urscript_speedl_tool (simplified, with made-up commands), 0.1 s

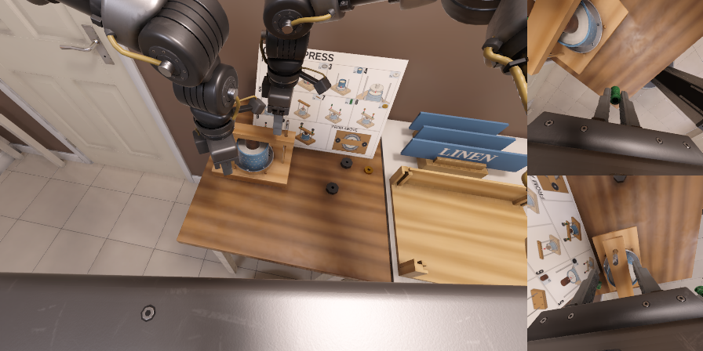R 42 431 428, 0 100 0, -20 0 -98, 60. L -84 430 288, 0 100 -1, 32 -1 -95, 16. Base. Camera 640, 0 85 52, 100 0 0

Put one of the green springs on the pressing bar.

right: speedl(in_tool([0.224, -0.033, 0.069, 0.03, 0.01, 0.00]), a=5)
right: rq_move(115)
left: speedl(in_tool([0.117, -0.127, -0.151, 0.00, 0.00, 0.00]), a=5)
left: rq_move(234)
set_base([0.000, 0.000, 0.00])
